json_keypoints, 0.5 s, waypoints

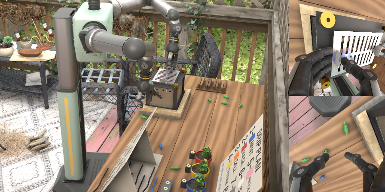R 343 -236 132, 0 0 -100, 68 74 0, 34, tips 0 -26 145, 23 103 129, 0 25 147, -23 101 130. L 482 89 207, -12 -43 -90, -21 -87 44, 18, tips 0 18 144, 23 -18 145, 0 -18 146, -23 -18 145. Base. Camera 383 -1986 1113, -2 88 -47, 100 3 2
{"right": {"points": [343.0, -235.7, 251.7, 325.0, -256.1, 131.7, 361.4, -216.3, 131.6], "thumb": [0.0, -26.4, 144.9], "index": [23.0, 102.5, 129.1], "middle": [0.0, 25.2, 146.5], "ring": [-23.0, 101.5, 130.3]}, "left": {"points": [496.1, 140.6, 314.8, 477.7, 72.6, 215.9, 485.8, 105.8, 198.9], "thumb": [0.0, 17.7, 143.6], "index": [23.0, -18.2, 145.3], "middle": [0.0, -18.2, 145.6], "ring": [-23.0, -18.3, 145.4]}, "base": [0.0, 0.0, 0.000]}

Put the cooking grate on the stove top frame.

{"right": {"points": [342.3, -235.8, 252.2, 324.3, -256.0, 132.2, 360.7, -216.2, 132.1], "thumb": [0.0, -26.9, 144.9], "index": [23.0, 103.1, 128.9], "middle": [0.0, 26.0, 146.5], "ring": [-23.0, 103.4, 128.9]}, "left": {"points": [428.7, 182.5, 389.4, 408.3, 106.0, 294.7, 420.5, 156.2, 269.1], "thumb": [0.0, 30.2, 144.2], "index": [23.0, -28.1, 146.0], "middle": [0.0, -28.2, 146.3], "ring": [-23.0, -28.3, 146.1]}, "base": [0.2, -0.1, 0.000]}
